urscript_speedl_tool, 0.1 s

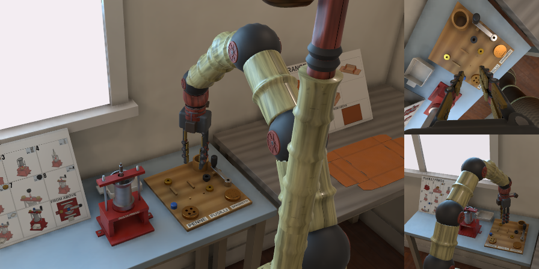R 4 950 1291, 1 100 -2, 95 -1 -33, 42. Camera 1118, 2 55 83, 100 -3 0

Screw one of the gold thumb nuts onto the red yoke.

speedl(in_tool([0.106, 0.100, 0.203, 0.00, 0.00, 0.00]), a=5)
rq_move(174)
